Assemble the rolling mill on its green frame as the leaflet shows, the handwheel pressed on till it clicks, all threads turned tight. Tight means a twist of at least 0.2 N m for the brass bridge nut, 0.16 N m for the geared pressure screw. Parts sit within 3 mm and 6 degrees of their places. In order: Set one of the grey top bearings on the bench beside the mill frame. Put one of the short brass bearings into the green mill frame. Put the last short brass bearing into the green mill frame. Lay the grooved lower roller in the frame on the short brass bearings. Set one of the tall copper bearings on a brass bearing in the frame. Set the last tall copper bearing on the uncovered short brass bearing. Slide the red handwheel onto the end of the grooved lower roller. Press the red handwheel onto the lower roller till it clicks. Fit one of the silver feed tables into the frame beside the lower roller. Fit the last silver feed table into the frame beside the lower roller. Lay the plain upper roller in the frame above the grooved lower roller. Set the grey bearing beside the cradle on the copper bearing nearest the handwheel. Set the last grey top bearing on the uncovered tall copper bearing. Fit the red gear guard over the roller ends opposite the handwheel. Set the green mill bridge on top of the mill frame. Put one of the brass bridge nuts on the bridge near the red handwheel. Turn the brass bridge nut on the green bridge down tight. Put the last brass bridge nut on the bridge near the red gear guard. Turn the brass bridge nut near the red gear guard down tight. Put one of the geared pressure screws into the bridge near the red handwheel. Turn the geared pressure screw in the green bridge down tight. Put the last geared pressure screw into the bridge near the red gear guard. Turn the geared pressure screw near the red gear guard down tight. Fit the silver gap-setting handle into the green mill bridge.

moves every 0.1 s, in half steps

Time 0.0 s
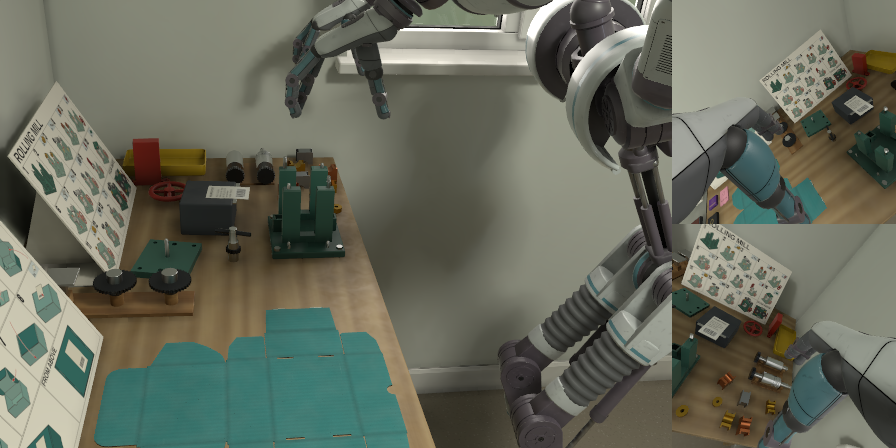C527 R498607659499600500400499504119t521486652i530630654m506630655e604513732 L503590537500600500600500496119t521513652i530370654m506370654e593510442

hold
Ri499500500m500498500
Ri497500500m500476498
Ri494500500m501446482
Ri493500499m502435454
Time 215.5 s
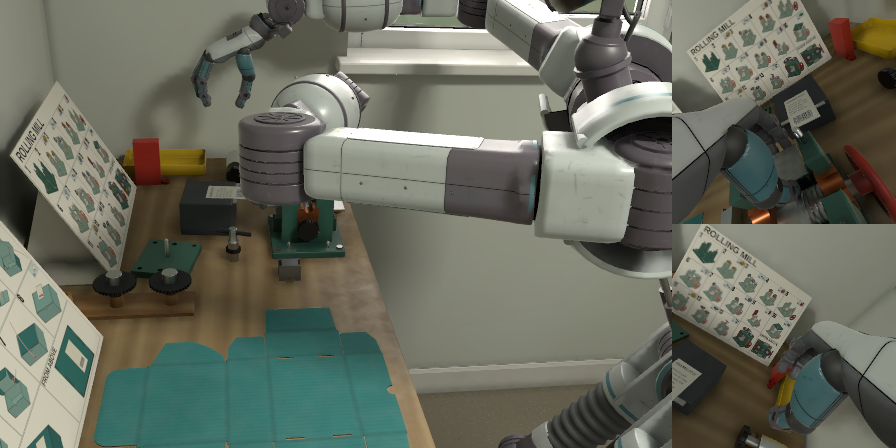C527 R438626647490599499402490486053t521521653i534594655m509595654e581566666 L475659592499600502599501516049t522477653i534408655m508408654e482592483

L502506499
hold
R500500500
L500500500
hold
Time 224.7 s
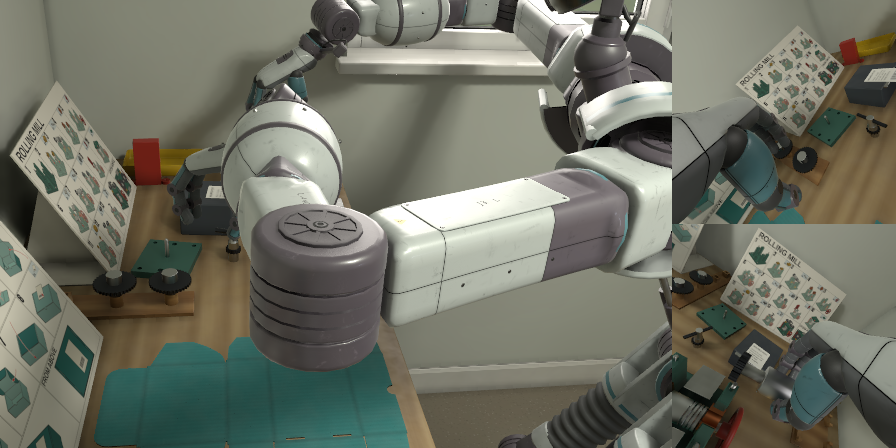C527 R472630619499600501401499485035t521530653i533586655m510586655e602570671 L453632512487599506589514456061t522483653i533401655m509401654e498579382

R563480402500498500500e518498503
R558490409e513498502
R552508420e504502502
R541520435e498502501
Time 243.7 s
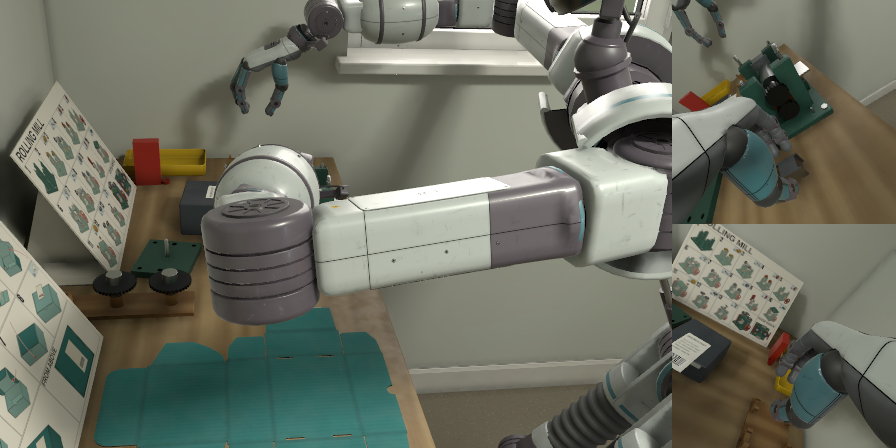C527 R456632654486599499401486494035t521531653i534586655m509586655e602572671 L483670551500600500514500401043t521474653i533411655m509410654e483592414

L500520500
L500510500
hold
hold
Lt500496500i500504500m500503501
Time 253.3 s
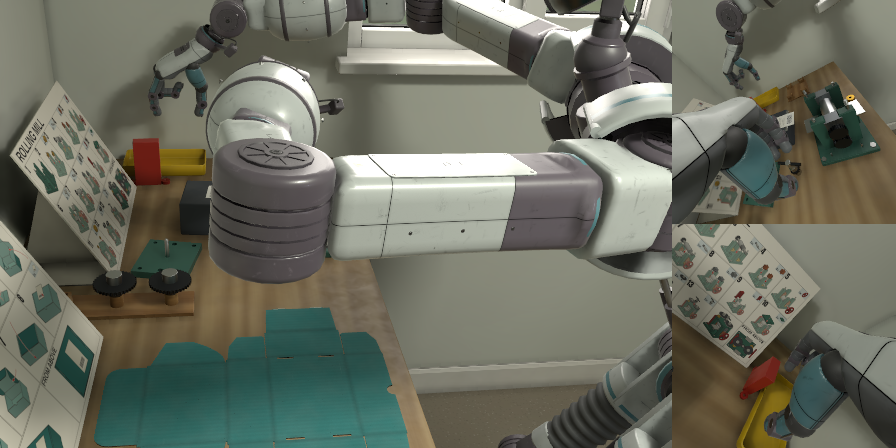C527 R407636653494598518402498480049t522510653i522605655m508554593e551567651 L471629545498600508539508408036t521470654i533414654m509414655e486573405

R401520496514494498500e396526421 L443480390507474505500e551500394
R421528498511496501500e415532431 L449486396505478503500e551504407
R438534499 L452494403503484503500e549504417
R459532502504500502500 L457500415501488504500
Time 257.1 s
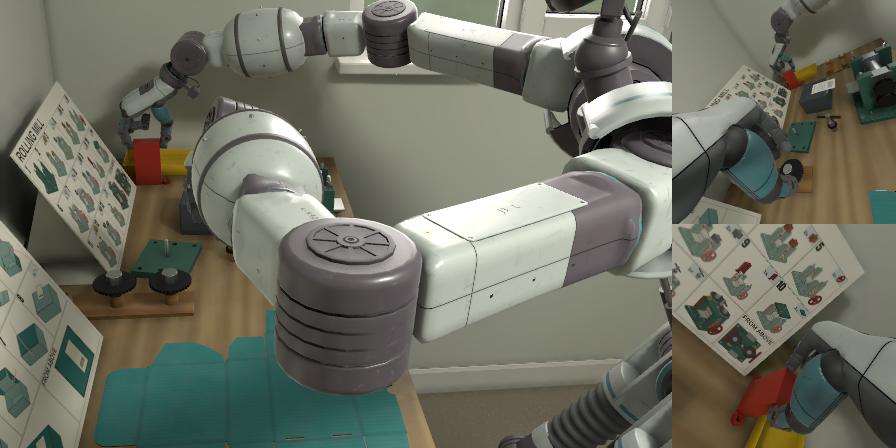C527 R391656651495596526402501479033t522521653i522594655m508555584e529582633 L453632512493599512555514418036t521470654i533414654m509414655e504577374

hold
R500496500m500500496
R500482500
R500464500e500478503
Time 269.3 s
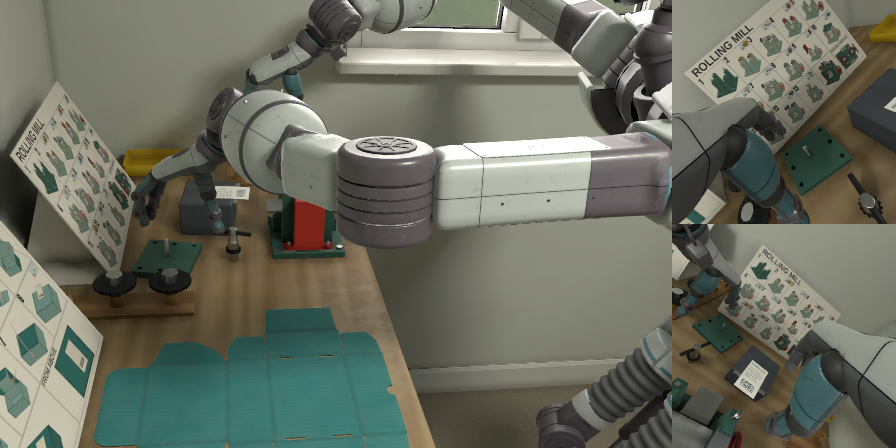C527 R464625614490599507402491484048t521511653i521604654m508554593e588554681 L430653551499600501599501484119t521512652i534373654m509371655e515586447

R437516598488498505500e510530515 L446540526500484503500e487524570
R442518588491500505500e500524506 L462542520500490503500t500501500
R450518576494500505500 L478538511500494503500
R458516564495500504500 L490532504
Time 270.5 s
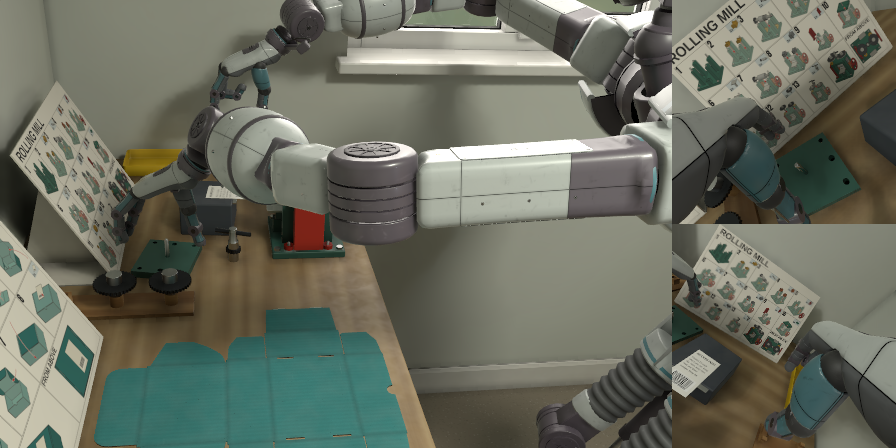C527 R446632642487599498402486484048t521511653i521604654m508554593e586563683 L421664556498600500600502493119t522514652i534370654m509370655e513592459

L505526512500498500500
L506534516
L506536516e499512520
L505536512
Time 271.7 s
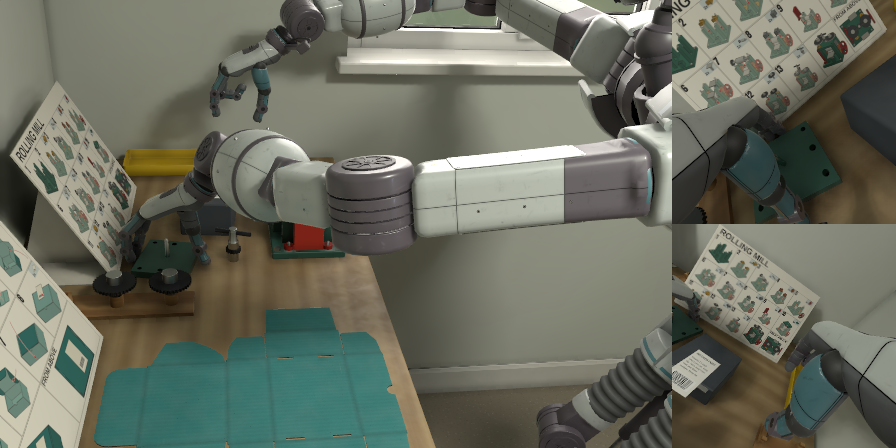C527 R446632642487599498402486484048t521511653i521604654m508554593e586562683 L422677560498600500600502494119t522513652i533375655m509372655e514599464

R500500500 Lt500493501i500504500m500504500
Li500499500m500504500
Lm500504500
L501500502m500504500
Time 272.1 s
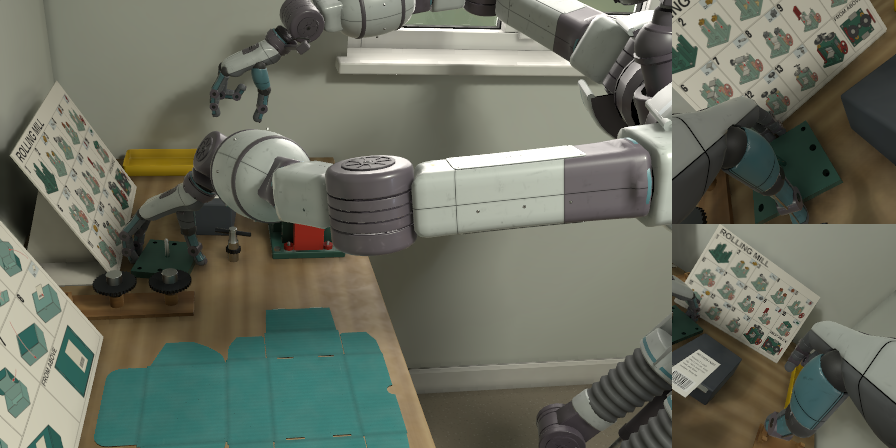C527 R446632642487599498402486484048t521511653i521604654m508554593e586562683 L422677560498600500600502494110t522506653i534376655m509377655e514599464

Lm500499500
Lt500504499m501500500
Lt500492502i500506501m500506500
Lt500477504i499513502m500513500
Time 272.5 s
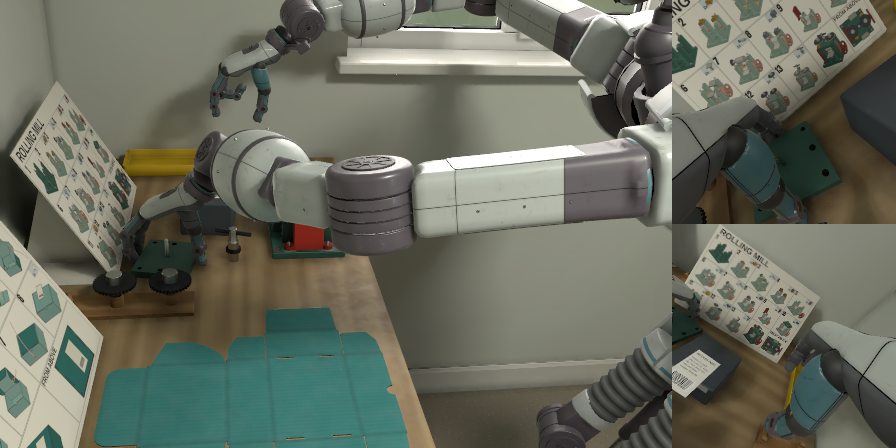C527 R446632642487599498402486484048t521511653i521604654m508554593e586562683 L422677560498600500600502494108t522506654i534377655m509377655e514599464

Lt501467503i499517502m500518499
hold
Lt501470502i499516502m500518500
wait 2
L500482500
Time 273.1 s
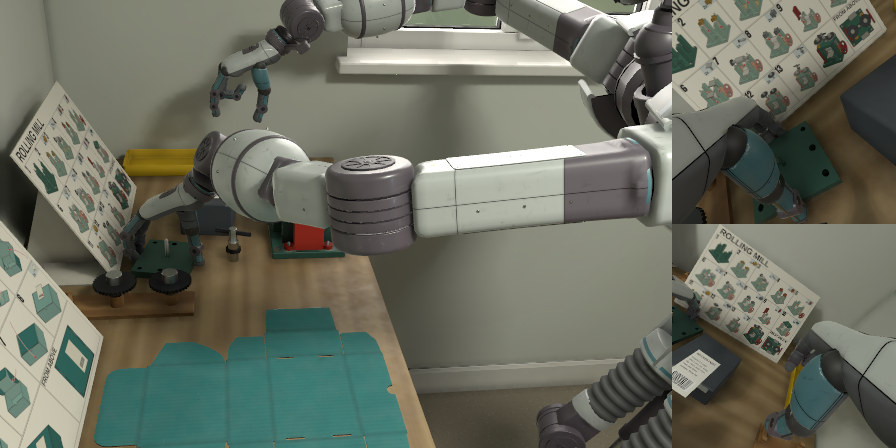C527 R446632642487599498402486484048t521511653i521604654m508554593e586562683 L422677560499600500600501494103t522502655i533379655m509379655e514599464

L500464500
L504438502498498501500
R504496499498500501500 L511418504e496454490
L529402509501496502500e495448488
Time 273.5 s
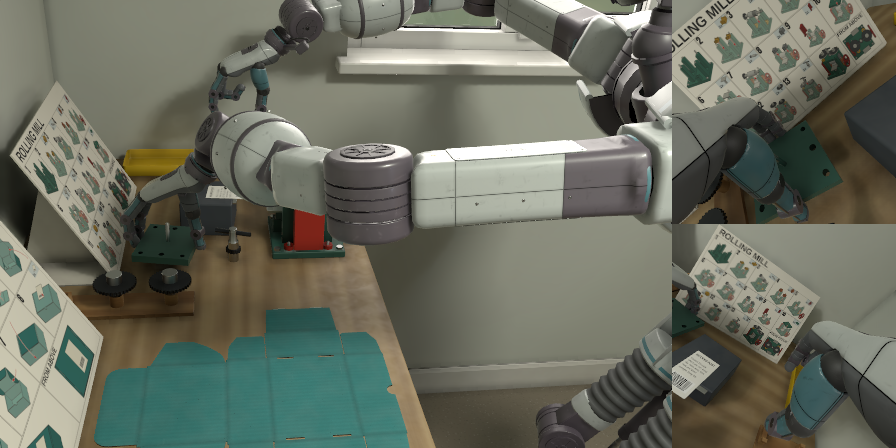C527 R445632642486599498402486485048t521511653i521604654m508554593e586563683 L424666560498600500600502495103t522502655i533379655m509379655e513594462

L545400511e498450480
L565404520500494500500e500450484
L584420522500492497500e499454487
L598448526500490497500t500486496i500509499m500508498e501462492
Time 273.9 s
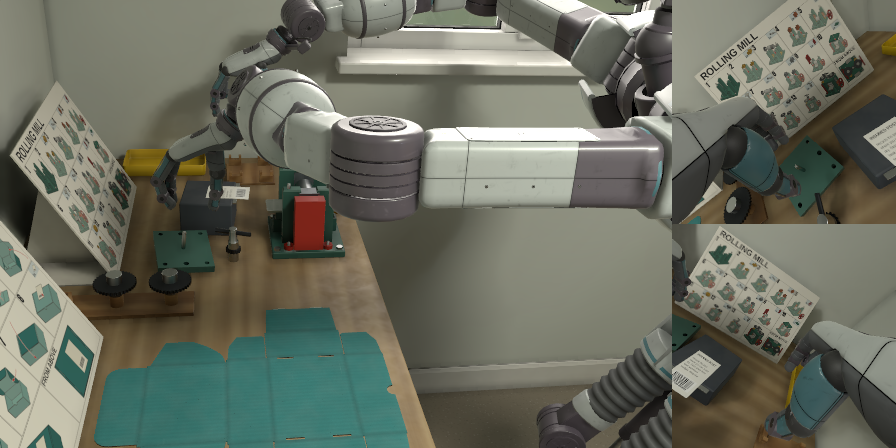C527 R446632642486599498402486485048t521511653i521604654m508554593e586563683 L439646564497600501600503500057t523473657i532395657m509397654e513583458

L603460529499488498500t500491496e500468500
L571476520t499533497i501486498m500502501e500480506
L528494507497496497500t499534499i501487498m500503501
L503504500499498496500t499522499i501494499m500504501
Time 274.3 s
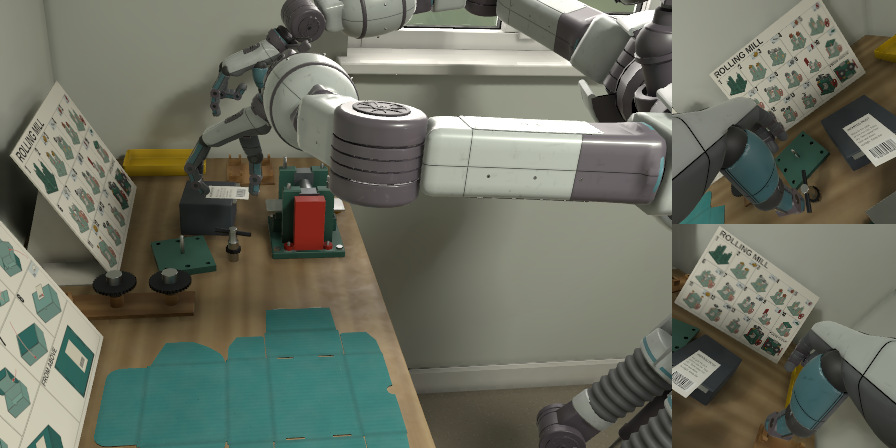C527 R446631642486599498402486485048t521511653i521604654m508554593e586563683 L451641568497600501600503506082t521497654i533387655m509402654e513578458

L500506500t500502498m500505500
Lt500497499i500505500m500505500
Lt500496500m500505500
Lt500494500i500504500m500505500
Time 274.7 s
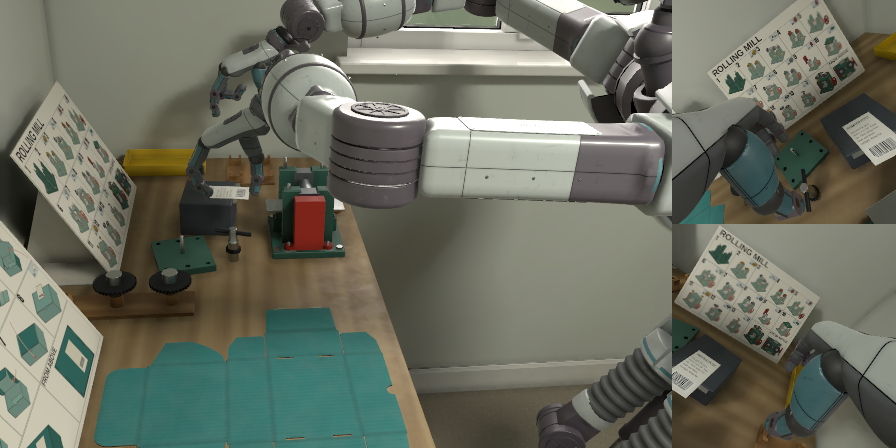C527 R446632642486599498402486485048t521511653i521604654m508554593e586563683 L451642568498600500600502506073t522494653i533392655m509408654e513579458

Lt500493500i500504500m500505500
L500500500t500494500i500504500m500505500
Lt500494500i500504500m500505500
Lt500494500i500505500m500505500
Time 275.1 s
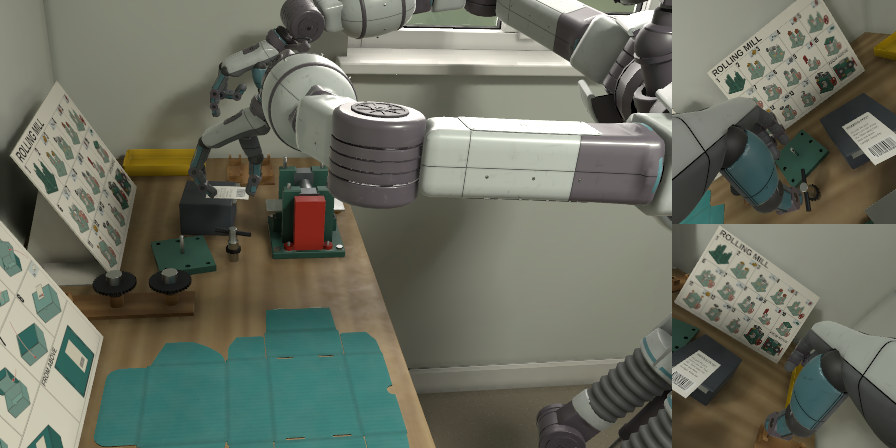C527 R446632642486599498402486485048t521511653i521604654m508554593e586563683 L451642568498600500600502506059t522486653i533397655m509415654e513579458

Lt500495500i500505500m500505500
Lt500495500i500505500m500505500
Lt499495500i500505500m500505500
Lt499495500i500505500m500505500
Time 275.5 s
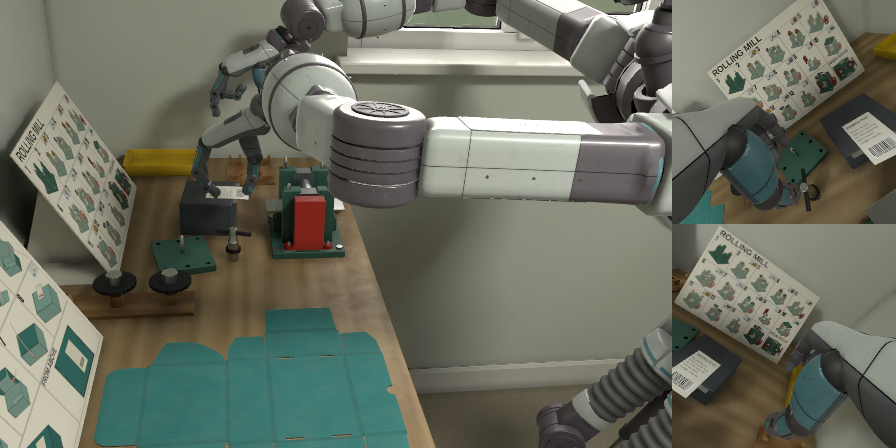C527 R446632642486599498402486485048t521511653i521604654m508554593e586563683 L451642568498600500600502506047t521479653i533404655m509421654e513579458

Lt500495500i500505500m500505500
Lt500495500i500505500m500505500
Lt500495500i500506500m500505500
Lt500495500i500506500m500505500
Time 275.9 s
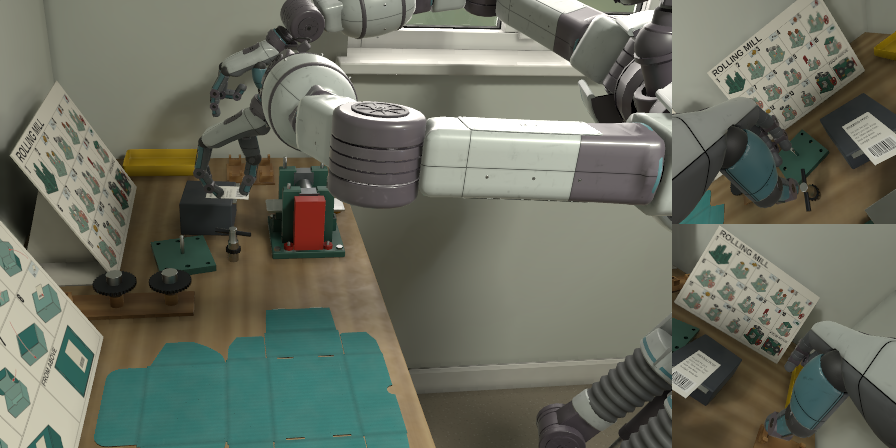C527 R446632642486599498402486485048t521511653i521604654m508554593e586563683 L451642568498600500600502506034t521473653i533411655m509428654e513579458

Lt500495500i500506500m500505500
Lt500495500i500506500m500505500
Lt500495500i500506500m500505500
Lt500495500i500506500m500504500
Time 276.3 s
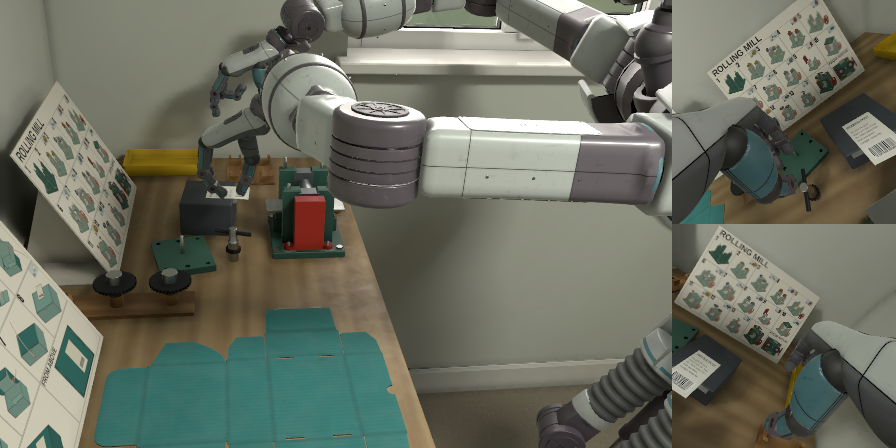C527 R446632642486599498402486485048t521511653i521604654m508554593e586563683 L451642568498600500600502506021t522468653i533419655m509434655e513579458

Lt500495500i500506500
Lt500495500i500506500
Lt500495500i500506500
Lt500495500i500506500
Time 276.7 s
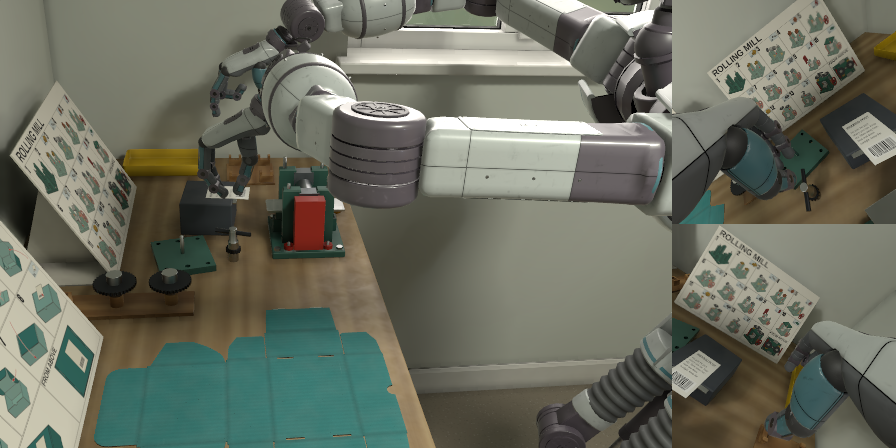C527 R446632642486599498402486485048t521511653i521604654m508554593e586563683 L451642568498600500600502506010t522461653i533426655m509435655e513579458

Lt500495500i500506500
Lt500495500i500506500
L499500498i500500499m500492500
L487502498500498500500t499502500i500494499m500489500
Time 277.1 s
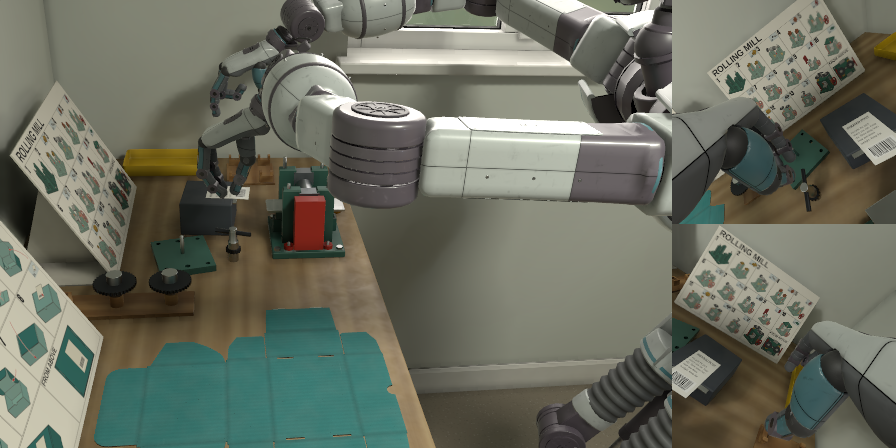C527 R446632642486599498402486485048t521511653i521604654m508554593e586563683 L451642567498600500600502506005t522456653i533431654m509431654e513579458

L475506496500496500500t499507500i500489500m500487500
L462510493500494500500t500510500i500488500m500489500
L451516490498490501500t500511500i500489500m500489500
L443526489497480500500t500511500i500489500m500489500e496510535
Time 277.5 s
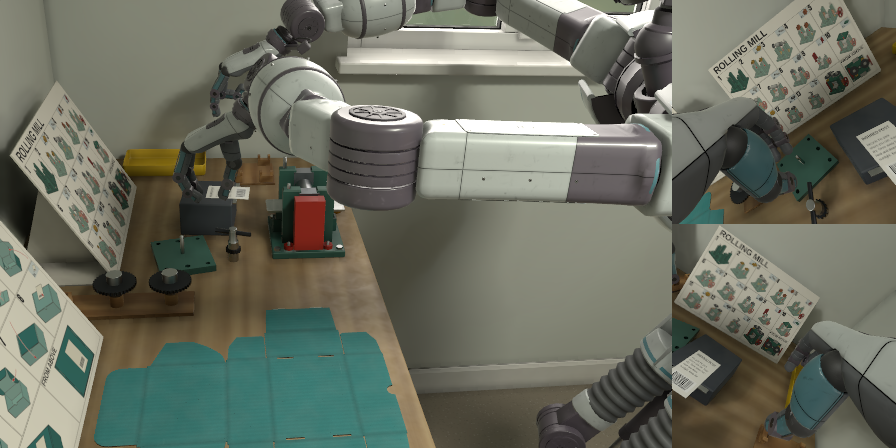C527 R446632642486599498402486485048t521511653i521604654m508554593e586563683 L442645565499600500599501513032t521468653i533416654m509416654e513581461

L440536489496472501500t500511500i500489500m500489500e495514552
L447546491496472501500t500511500i500489500m500489500e497524554
L457556493496474501500t500511500i500489500m500489500e500530551
L471558494497480503500t500511500i500489500m500490500e500530540
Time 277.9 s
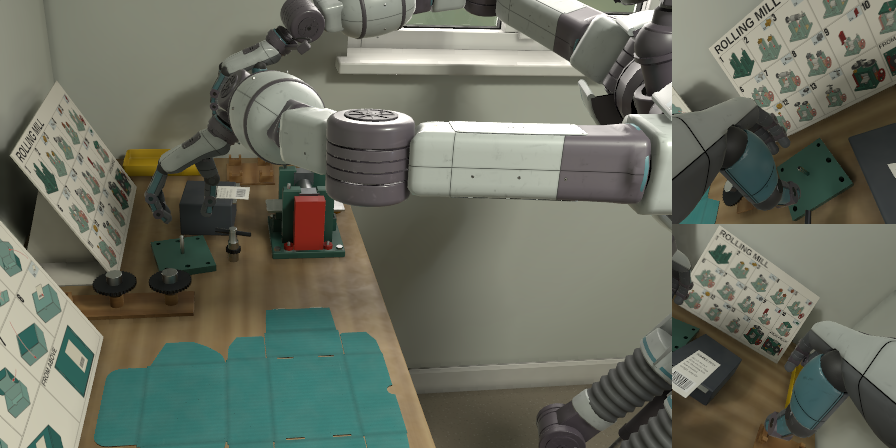C527 R446632642486599498402486485048t521511653i521604654m508554593e586563683 L431656564500600497595501532060t521481653i534402654m509401654e512586472

L486550496498488501500t500511500i500489500m500490500
L496540498498494501500t500511500i500490500m500490500
L497530500t500511500i500490500m500489500
L500520500t500511500i500490500m500489500
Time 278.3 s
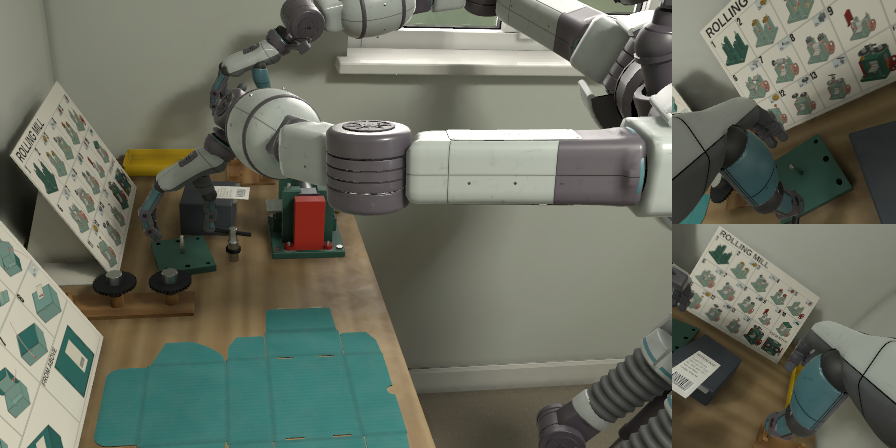C527 R446631642486599498402486485048t521511653i521604654m508554593e586563683 L430664563500600496593501536087t521495654i534388655m509388655e513591476

Lt500511500i500489500m500489500
Lt500512500m500489500
Lt500512499i500490500m500489500
Lm500492500
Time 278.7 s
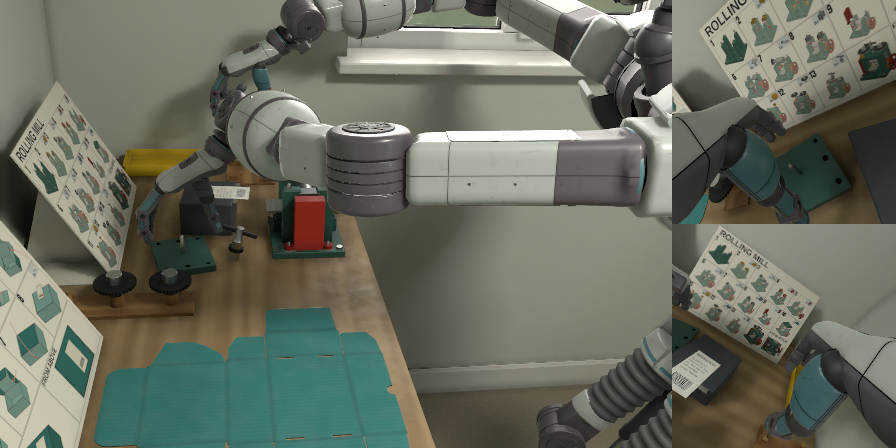C527 R446632642486599498402486485048t521511653i521604654m508554593e586563683 L430664563500600496593502536117t521511653i534374655m509373655e513591476

Li500495499
hold
hold
L497500500
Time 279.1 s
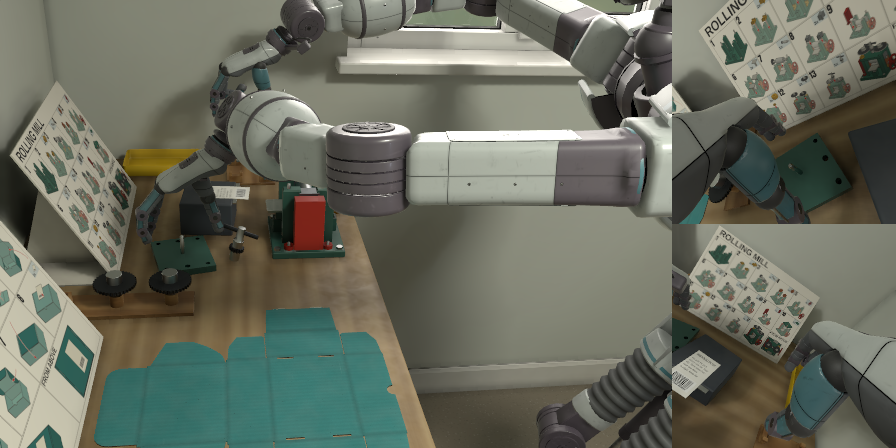C527 R446632642486599498402486485048t521511653i521604654m508554593e586563683 L430664563500600496593502536119t521513652i533375655m509371655e513591476

L496500501
L494500502
L493500501
L493500501
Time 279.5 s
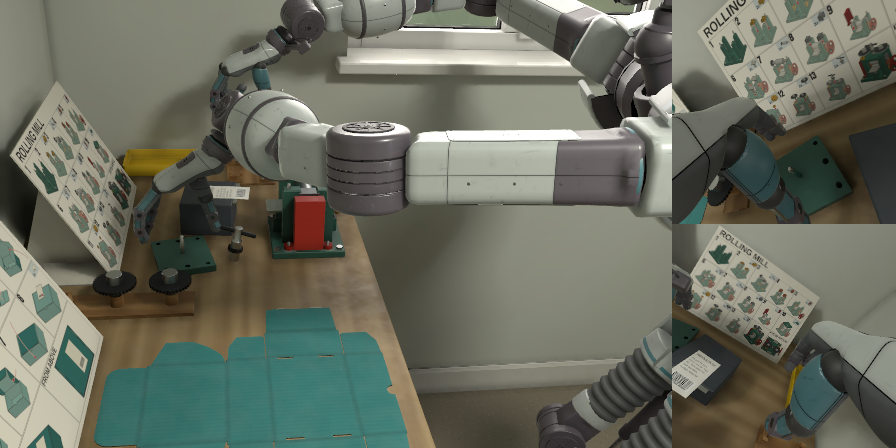C527 R446632642486599498402486485048t521511653i521604654m508554593e586563683 L428664563500600496593502536119t521513652i533375655m509371655e513592477

L493500501
L493500501
L493500501
L494500500
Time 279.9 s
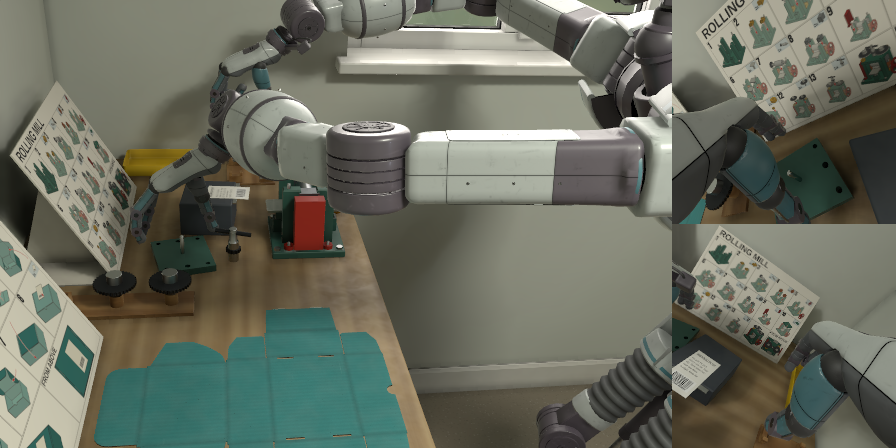C527 R446632642486599498402486485048t521511653i521604654m508554593e586563683 L427664564500600496593502536119t521513652i533375655m509371655e513592478

L494498500
L493498501
L494500502
L494502508
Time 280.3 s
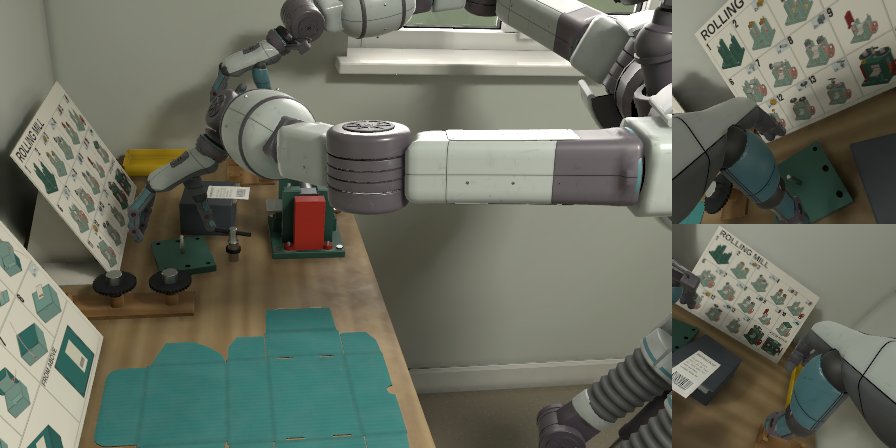C527 R446632642486599498402486485048t521511653i521604654m508554593e586563683 L425664564500600496593502536119t521513652i533375655m509371655e513592479

L495500512
L498500510
hold
L499500498
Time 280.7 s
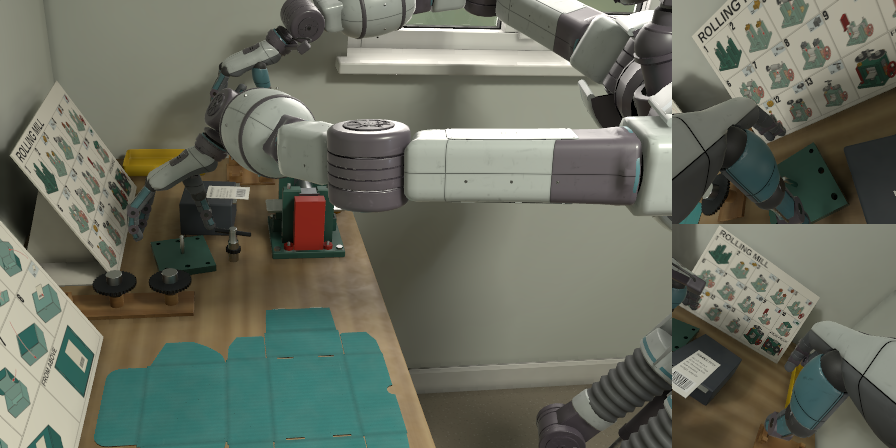C527 R446632642486599498402486485048t521511653i521604654m508554593e586563683 L425664566500600496593502536119t521513652i533375655m509371655e513592481

hold
hold
hold
L505514503t500501500i500495499m500499500e500500503
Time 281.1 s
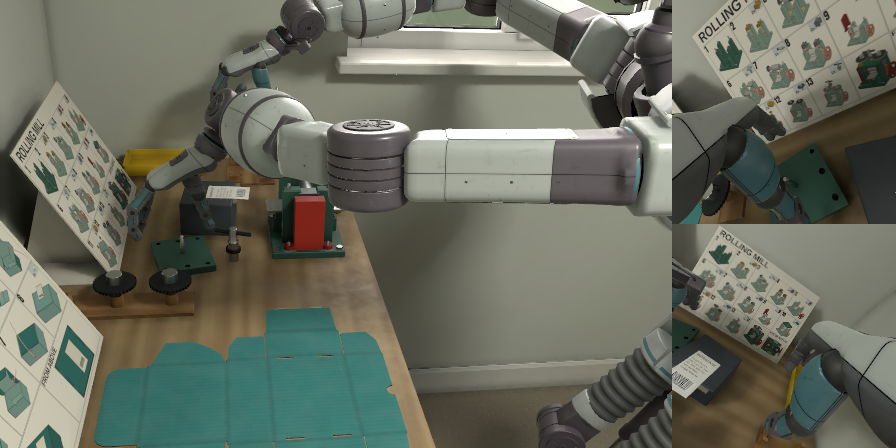C527 R446632642486599498402486485048t521511653i521604654m508554593e586563683 L425664566500600496593502536119t521513652i533375655m509371655e513592481

L512526505500498500500
L514536507503498500500
L514540507
L511540504i500499500
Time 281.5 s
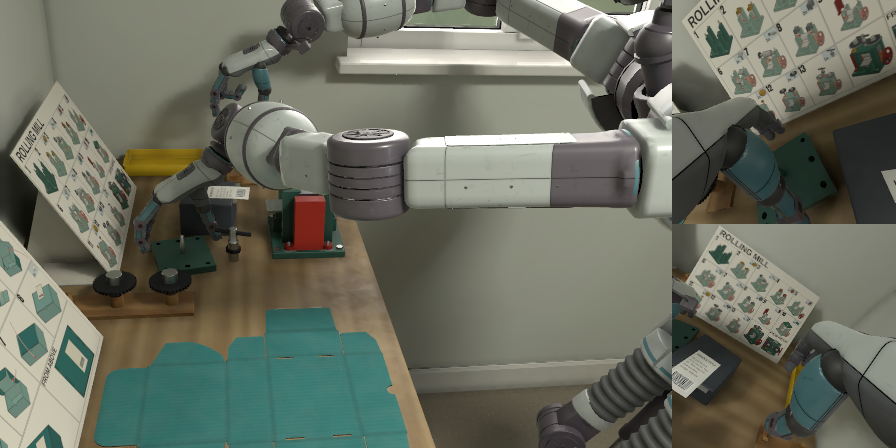C527 R446632642486599498402486485048t521511653i521604654m508554593e586563683 L428672567500600497593501537119t521514652i534371654m509370655e513596482

L505534503
L501528502
L500520500
L499508498
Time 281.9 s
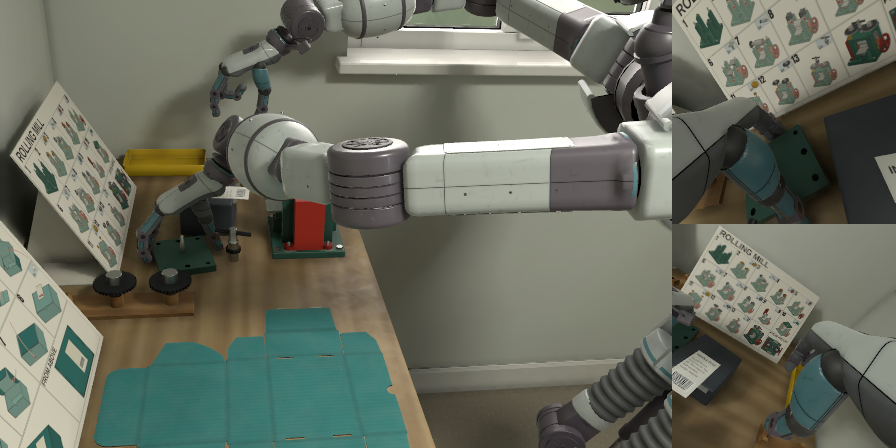C527 R446632642486599498402486485048t521511653i521604654m508554593e586563683 L428678567500600497593501537119t521514652i534370654m509370655e514599482

hold
Lt500497501i500502501m500501500
Lt500494501i500505501m500504500
Lt500494501
Lt500495500i500505500m500504500
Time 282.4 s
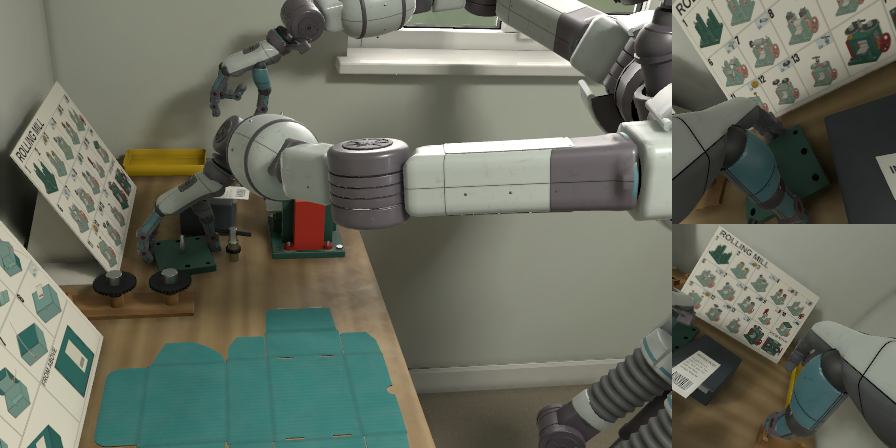C527 R446632642486599498402486485048t521511653i521604654m508554593e586563683 L428678567500600497593501537114t521508653i533375655m509373655e514600482

Lt500494500i500505500m500504500
L500502500t500494500i500505500m500505500
Lt500494500i500499500m500505500
Lt500498500m500505500
Lt500492501i500504501m500502500
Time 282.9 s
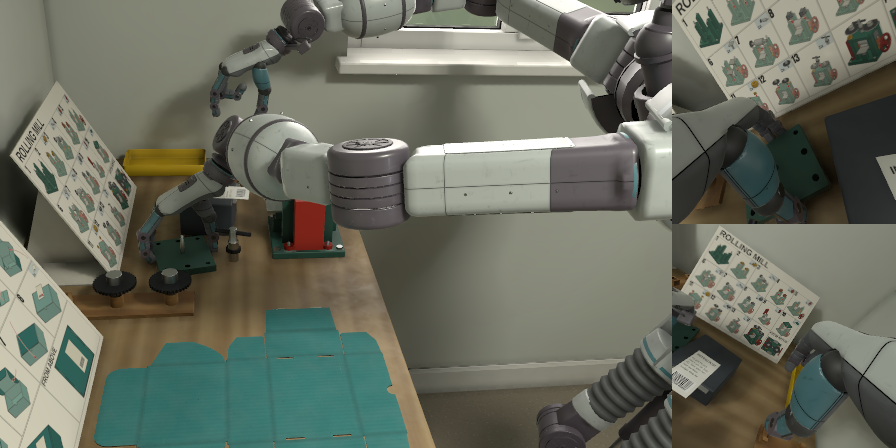C527 R446632642486599498402486485048t521511653i521604654m508554593e586563683 L428678567500600497593501537106t521504653i534377654m509378654e514600482

Lt501479502i500512502m500509501
Lt501466501i499517502m500515500
Lt502463500i499519502m500518500
L500502500
Lt502464499
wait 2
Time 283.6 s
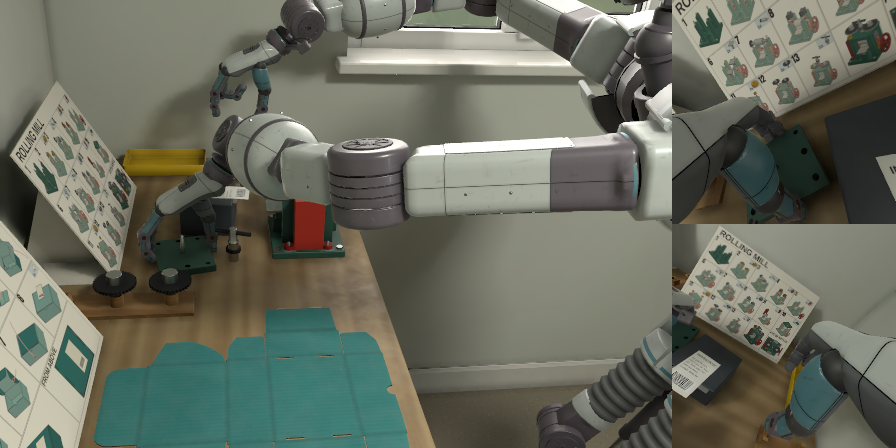C527 R446632642486599498402486485048t521511653i521604654m508554593e586563683 L428677567500600497593501537102t521501653i534379655m509378655e514600482

L500498500e498490501
L500492500
L498484501
L497474500
